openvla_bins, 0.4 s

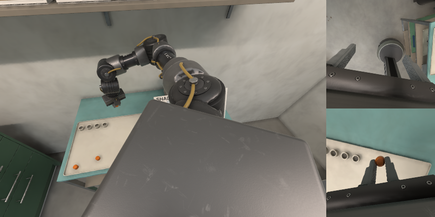R -285 -24 795, -19 40 90, 81 -45 37, 21. L -564 406 145, 0 63 78, 34 -73 59, 110. Base. Head -70 51. Camera 759, 0 -63 -78

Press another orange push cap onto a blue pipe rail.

182 82 137 127 138 140 1 128 128 128 128 128 128 255 128 128 128 128 128
